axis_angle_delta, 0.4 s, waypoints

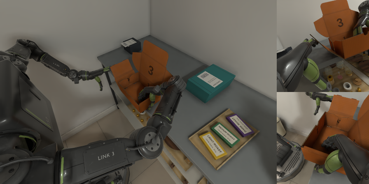R 486 -60 847, -47 0 -88, -1 100 0, 63, tips 15 8 125, 21 85 125, 4 86 125, -12 86 122, -28 88 109. L 413 218 853, 48 -50 -72, -82 5 -58, 96, tips 15 36 107, 21 -130 107, 5 -130 108, -13 -131 105, -30 -123 85. Base. Camera 249 -404 1428, 34 56 -75, 81 -58 -7

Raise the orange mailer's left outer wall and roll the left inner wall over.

right position: -0.3 -0.4 -1.4; rotation: -0.87 0.49 -0.06 3.1; gripper: 6.2; thumb: 0.0 -0.1 0.0; index: 0.0 0.0 0.0; middle: 0.0 0.0 0.0; ring: -0.5 0.1 0.2; little: 0.0 -0.1 0.0
left position: 0.0 -0.2 0.4; rotation: 0.00 0.93 -0.37 1.4; thumb: 0.0 -0.1 0.1; index: 0.1 0.2 0.1; middle: 0.0 0.1 0.1; ring: 0.0 0.1 0.1; little: 0.0 0.0 0.0
base: 0.0 0.0 0.0
